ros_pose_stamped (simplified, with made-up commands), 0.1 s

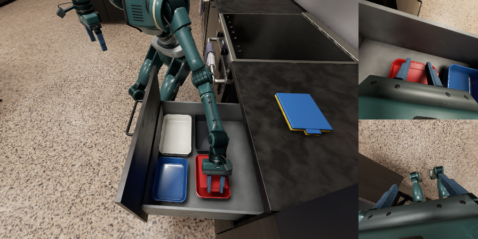R 349 51 443, 0 0 -100, 0 -100 0, 110. L 325 791 104, 46 48 -75, 72 -69 0, 39. Camera 553 837 787, -41 -47 -78, -75 66 -1
right_pose: {position: {x: 0.3486, y: 0.0510, z: 0.4433}, orientation: {x: -1.000, y: 0.000, z: 0.000, w: 0.001}}
right_gripper: {position: 0.1100}
left_pose: {position: {x: 0.3254, y: 0.7912, z: 0.1044}, orientation: {x: -0.860, y: -0.369, z: -0.326, w: 0.137}}
left_gripper: {position: 0.0390}

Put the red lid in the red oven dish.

right_pose: {position: {x: 0.3486, y: 0.0510, z: 0.4432}, orientation: {x: -1.000, y: 0.000, z: 0.000, w: 0.001}}
left_pose: {position: {x: 0.3248, y: 0.7920, z: 0.0984}, orientation: {x: -0.860, y: -0.369, z: -0.326, w: 0.137}}
left_gripper: {position: 0.0356}
